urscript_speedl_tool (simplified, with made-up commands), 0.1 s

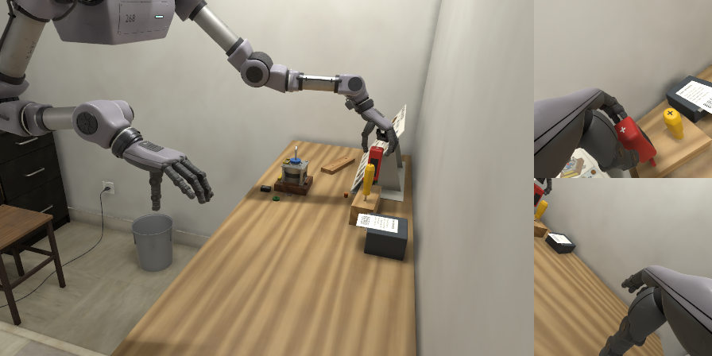R -163 371 706, 31 93 -18, 93 -34 -17, 96, tips 15 -12 123, 26 105 124, 5 106 125, -16 106 122, -40 102 103. L 377 441 1223, -1 100 -10, -91 3 41, 55, tips 15 -12 124, 24 -82 125, 5 -81 125, -11 -40 66, -27 -38 59. Base. Camera 658, 1 41 91, 100 -3 0

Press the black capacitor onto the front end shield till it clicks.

right: speedl(in_tool([0.000, 0.000, 0.000, 0.00, 0.00, 0.00]), a=5)
right: rq_move(0)
right: set_thumb([0.000, 0.000, 0.000])
right: set_index([0.000, 0.000, 0.000])
right: set_middle([0.000, 0.000, 0.000])
right: set_ring([0.000, 0.000, 0.000])
right: set_little([0.000, 0.000, 0.000])
left: speedl(in_tool([-0.003, 0.002, -0.083, 0.00, 0.00, 0.00]), a=5)
left: rq_move(111)
left: set_thumb([0.000, 0.000, 0.000])
left: set_index([0.000, 0.000, 0.000])
left: set_middle([0.000, 0.000, 0.000])
left: set_ring([0.000, 0.000, 0.000])
left: set_little([0.000, 0.000, 0.000])
set_base([0.000, 0.000, 0.00])
